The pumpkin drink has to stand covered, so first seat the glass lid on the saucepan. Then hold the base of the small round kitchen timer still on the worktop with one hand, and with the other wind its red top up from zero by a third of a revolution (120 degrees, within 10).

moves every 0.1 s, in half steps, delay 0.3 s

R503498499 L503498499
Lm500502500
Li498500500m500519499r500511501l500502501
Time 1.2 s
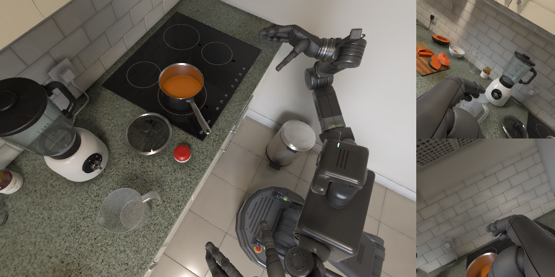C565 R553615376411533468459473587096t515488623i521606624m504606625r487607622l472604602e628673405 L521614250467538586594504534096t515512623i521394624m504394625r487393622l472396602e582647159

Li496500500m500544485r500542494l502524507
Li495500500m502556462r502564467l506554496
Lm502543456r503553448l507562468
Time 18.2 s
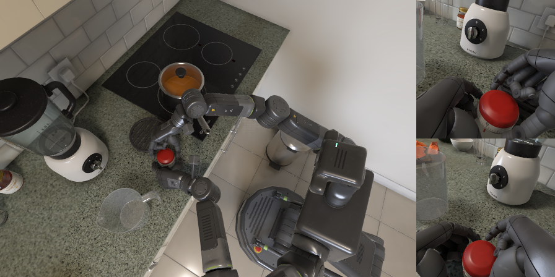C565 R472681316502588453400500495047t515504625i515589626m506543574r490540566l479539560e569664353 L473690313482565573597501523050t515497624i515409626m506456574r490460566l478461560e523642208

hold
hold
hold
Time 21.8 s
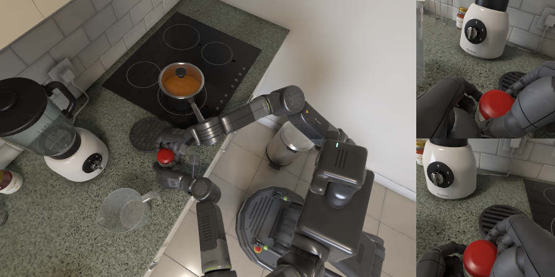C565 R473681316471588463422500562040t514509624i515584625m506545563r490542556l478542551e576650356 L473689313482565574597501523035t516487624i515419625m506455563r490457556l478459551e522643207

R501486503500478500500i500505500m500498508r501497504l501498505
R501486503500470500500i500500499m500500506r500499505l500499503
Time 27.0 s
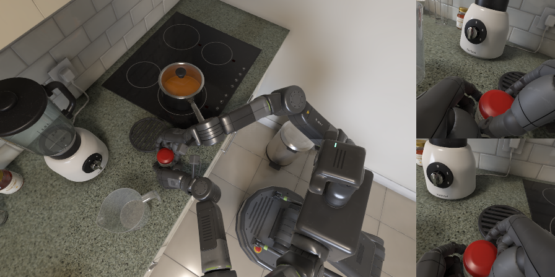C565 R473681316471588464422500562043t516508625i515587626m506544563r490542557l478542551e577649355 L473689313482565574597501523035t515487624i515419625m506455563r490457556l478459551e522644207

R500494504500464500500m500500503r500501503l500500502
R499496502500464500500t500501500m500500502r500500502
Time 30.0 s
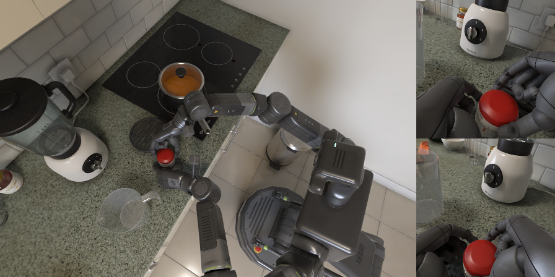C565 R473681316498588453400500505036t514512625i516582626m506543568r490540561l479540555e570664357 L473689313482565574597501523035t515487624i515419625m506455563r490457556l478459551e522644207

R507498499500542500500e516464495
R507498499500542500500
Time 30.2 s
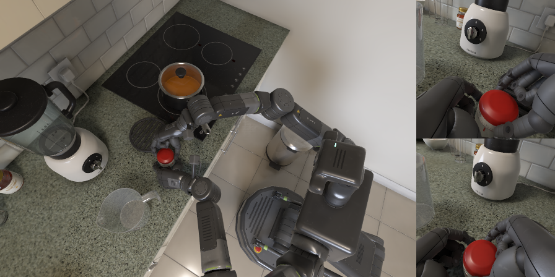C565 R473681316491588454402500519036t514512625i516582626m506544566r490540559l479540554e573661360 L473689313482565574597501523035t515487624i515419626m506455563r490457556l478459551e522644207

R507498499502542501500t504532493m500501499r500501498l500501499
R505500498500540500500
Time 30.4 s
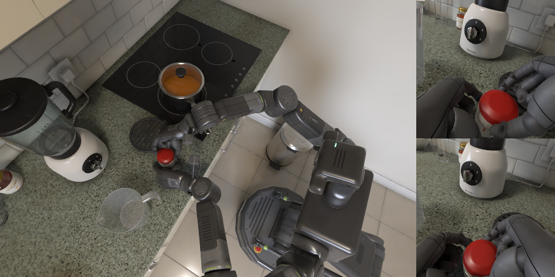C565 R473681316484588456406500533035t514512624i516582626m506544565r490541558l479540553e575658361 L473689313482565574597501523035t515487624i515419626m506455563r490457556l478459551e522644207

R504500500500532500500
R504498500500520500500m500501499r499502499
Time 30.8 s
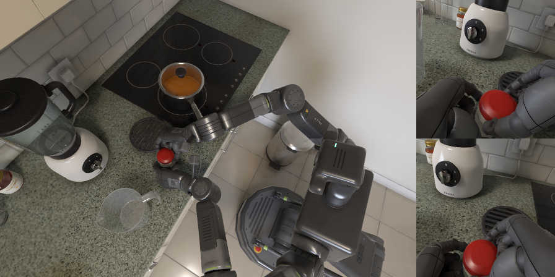C565 R473681316473588462419500558036t515512625i516582626m506544563r490542556l478541551e577651358 L473689313483565574597501523035t515487624i515419626m506455563r490457556l478459551e522644207

hold
Rt502517498i501483498 Lt501485498i501514498
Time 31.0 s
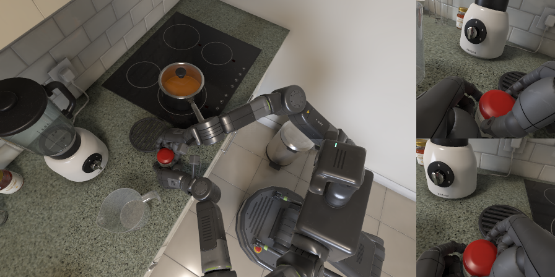C565 R473681316471588463422500562036t515512625i516582626m506545563r490542556l478541551e577650356 L473689313483565574597501523035t515487624i515419626m506455563r490457556l478459551e522644207

R502496501t499500500i500500501 Lt501500500i500501500
Rt500499500i500501500 Lt500501500i500499500
R502494501t500499500i500501500 Lt500501500i500499500
Rt500499500i500502500 Lt500501500i500498500
R504492500t500498500i500502500 Lt500502500i500497500
R504484500499498502500t501491500i500508500m500499504r500498503l500499502 Lt500509500i500491500m500501504r500501504l500501503
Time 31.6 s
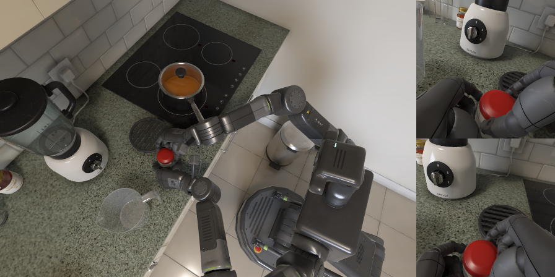C565 R473681316471588464422500562040t515510625i516584626m506545562r490543556l478542551e577649356 L473689313482565574597501523038t516490624i515417625m506455563r490457556l478459551e522644207

R506476501499494502500t500493500i499506500m500498507r500499503l501498505 Lt500510500i500491500m500501507
R511464506499486502500t500496500i499503500m500499508r500498506l500499504 L504490497t500507500i500495500m500502507r500502507l501502506
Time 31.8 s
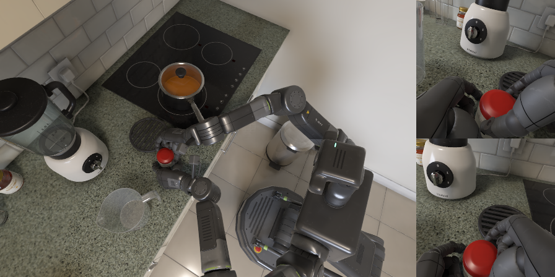C565 R473681316471588464422500563041t515509625i516585626m506545562r490543556l478542551e577649355 L473689313482566573597501523039t516490624i515416625m506455563r490457556l478459551e522644207

R520452508497480501500m500499507r500499503 L505480494m500500506r500500504l500501504
R533436515495474502500m500500505r500497504l500500502 L508460488m500500504r500499503l500500502
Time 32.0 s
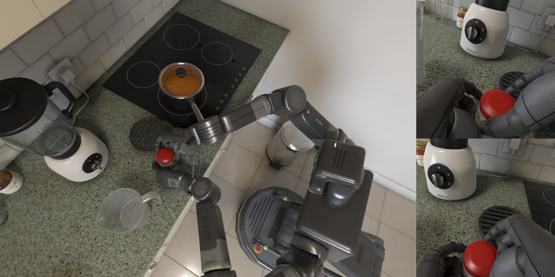C565 R473679316471588463421500562047t515505625i516589626m506545564r490542557l478541552e577649355 L473689313482565573597501523046t516494624i515411626m506456565r490458558l478459552e522644207

R545426517492470503500r500498503 L515444483t499499500m500499503r500500502l500500502
R557426521491468504500 L527430474500504500500
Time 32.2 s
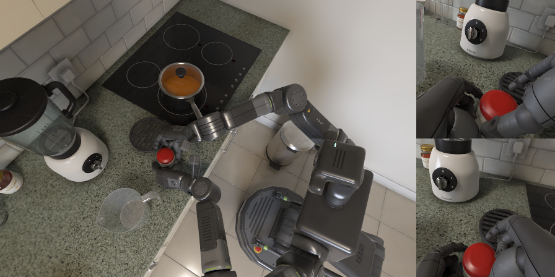C565 R474676317473588461418500557050t515502625i515591626m506544570r490541560l478540555e578649356 L473689312482565573597501523052t516499624i515408626m506457570r490459561l478460555e522644207

R562430523491468504500m500500501r500500502l500500502 L543430466500508500500m500500501
R559442521491472504500 L561436457500510500500m500500501r500501501l501500502
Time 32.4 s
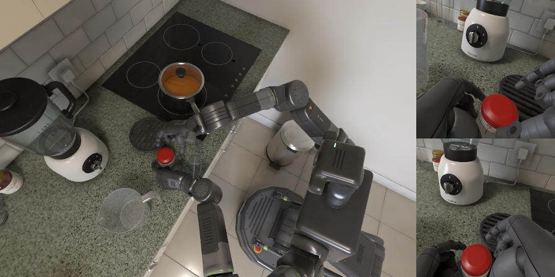C565 R477669318476587457413500550049t515503625i515590626m506543573r490540562l478540556e580648359 L474684311482565574597501523052t516499624i515408626m506457573r490458563l478460556e523643206

R549452519491476504500r500501501 L572448452500512500500r500501501
R535468511495482502500r500501501l501500501 L572460452500514500500r500501501
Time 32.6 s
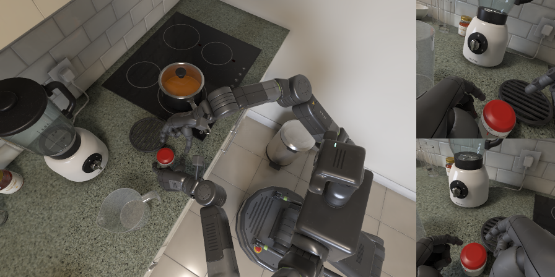C565 R483662320480585452408500540049t515503625i515590626m506543574r490539564l478540557e583647364 L477678308483565574598501521052t515499624i515408626m506456573r490459564l478461558e526641202

R522478509496490500500r500501501 L565468457500514500500r500500501
R512488504 L550478469498510499500r500500501
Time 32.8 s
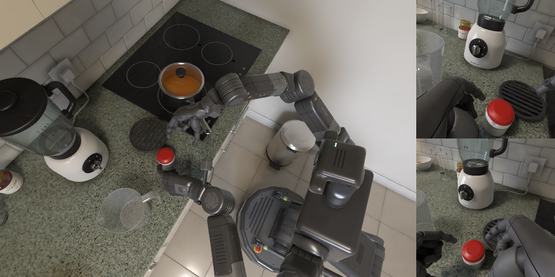C565 R489656322483584448405500531049t515503625i515590626m506543574r490539565l478540558e587648369 L483672303486565574598501518051t515498624i515408626m506456574r490459565l479461559e530640196

R507494504497498501500l500499501 L535484480498506499500e506514476
L520492492e497510489
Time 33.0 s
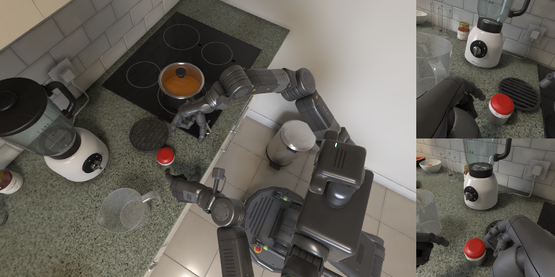C565 R492653322485583446403500525049t515503625i515590626m506543574r490540565l478540559e588648372 L490668298489565575599501513051t515498624i515408626m506456574r490460565l479461559e533641189

R502500501500500500500 L508496497500502500500e496506495
R502498501
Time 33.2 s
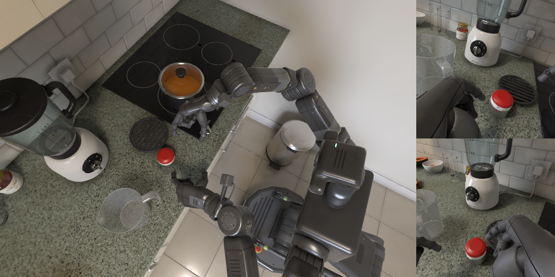C565 R493652323486582445403500524049t515503625i515590626m506543574r490540566l479540559e589648373 L495666295492565575599501510051t515498624i515408626m506456574r490460566l479461560e536643184

hold
hold
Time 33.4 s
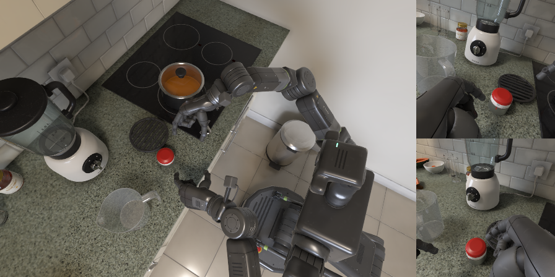C565 R493652323486582444403500524049t515503625i515590626m506543574r490540566l478539560e589648373 L496665295492566575600501509051t515498624i515408626m506456574r490460566l479461560e536644183

hold
hold
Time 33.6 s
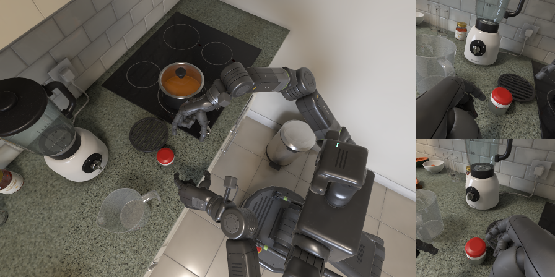C565 R493652323486582444403500524049t515503625i515590626m506543574r490540566l478539560e589648373 L496666295493566575600501509051t515498624i515408626m506456574r490460566l479461560e536644183

hold
hold
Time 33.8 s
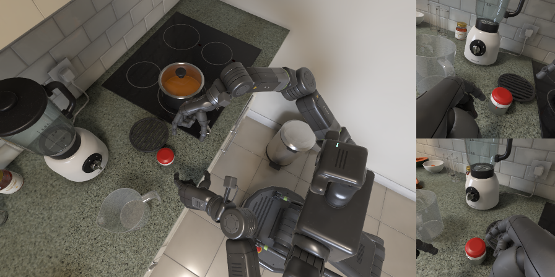C565 R493652323486582444403500524049t515503625i515590626m506543574r490540566l478539560e589648373 L496666295493566575600501509051t515498624i515408626m506456574r490460566l479461560e536644183

hold
hold
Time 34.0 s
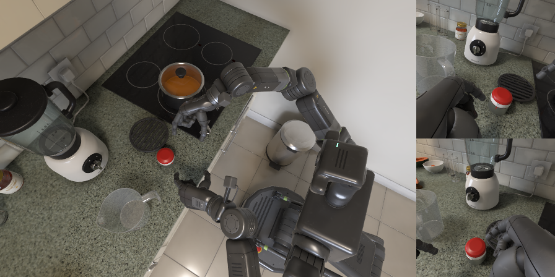C565 R493652323486582444403500524049t515503625i515590626m506543574r490540566l478539560e589648373 L496666295493565575600501509051t515498624i515408626m506456574r490460566l479461560e536644183

hold
hold
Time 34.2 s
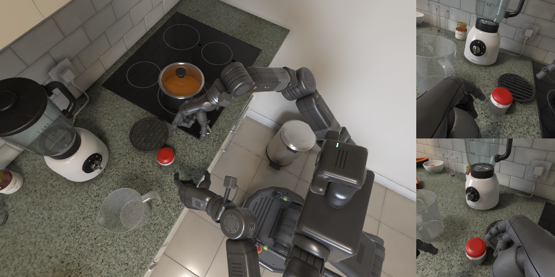C565 R493652323486582444403500524049t515503625i515590626m506543574r490540566l478539560e589648373 L496666295493565575600501509051t515498624i515408626m506456574r490460566l479461560e536644183

done
